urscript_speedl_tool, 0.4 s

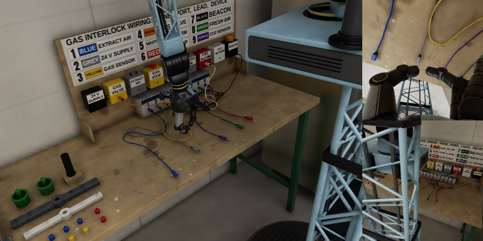R -24 653 998, 11 99 3, 45 -8 89, 13, tips 0 -19 158, 30 125 157, 0 17 160, -30 125 157. Base. Camera 757, -5 53 85, 100 9 0

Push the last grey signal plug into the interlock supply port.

speedl(in_tool([-0.027, -0.008, 0.031, 0.07, -0.05, 0.63]), a=5)
rq_move(232)
set_thumb([0.000, 0.000, 0.000])
set_index([0.000, 0.000, 0.000])
set_middle([0.000, 0.000, 0.000])
set_ring([0.000, 0.000, 0.000])
set_base([0.000, 0.000, 0.000])
